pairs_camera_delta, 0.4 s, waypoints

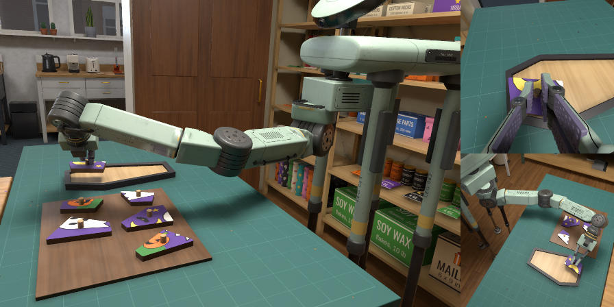R -399 6 968, -22 39 90, 97 -3 25, 11. Base. Camera 393, 5 -96 -29

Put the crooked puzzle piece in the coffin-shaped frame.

position x=-1 y=+4 z=+5 rotation rx=-0.3 ry=+1.4 rz=+0.6 grip=-10 | base forward=+0 left=+0 turn_left=+0.0
